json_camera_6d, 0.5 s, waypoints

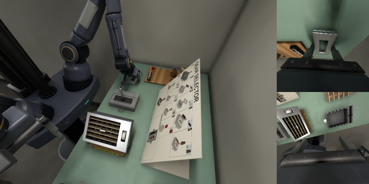R -236 147 288, 2 66 75, -45 68 -58, 110. L -27 -105 851, 23 19 95, -91 -29 28, 57. Base. Camera 592, -2 -66 -75
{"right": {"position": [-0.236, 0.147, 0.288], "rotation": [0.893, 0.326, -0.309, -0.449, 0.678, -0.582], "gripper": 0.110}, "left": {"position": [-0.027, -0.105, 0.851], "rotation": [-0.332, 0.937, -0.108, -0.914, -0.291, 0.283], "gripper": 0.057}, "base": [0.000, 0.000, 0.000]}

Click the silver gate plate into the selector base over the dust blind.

{"right": {"position": [-0.236, 0.147, 0.288], "rotation": [0.893, 0.326, -0.310, -0.449, 0.678, -0.582], "gripper": 0.110}, "left": {"position": [-0.030, -0.130, 0.817], "rotation": [-0.241, 0.961, -0.133, -0.954, -0.210, 0.211], "gripper": 0.047}, "base": [0.000, 0.000, 0.000]}
